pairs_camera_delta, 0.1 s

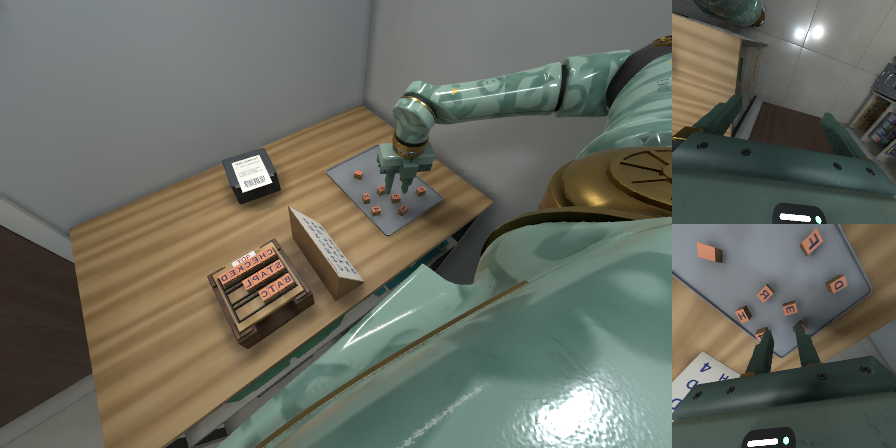R 149 -89 640, 0 56 83, 100 -7 5, 31. L -520 260 79, 0 56 83, -76 53 -36, 110. Base. Head -40 56. Camera 559, 0 -56 -83

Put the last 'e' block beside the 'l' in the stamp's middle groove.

R: position x=+14 y=+1 z=+27 rotation rx=+0.2 ry=-1.8 rz=-2.6 | L: position x=+0 y=+0 z=+0 | base forward=+0 left=+0 turn_left=+0.0
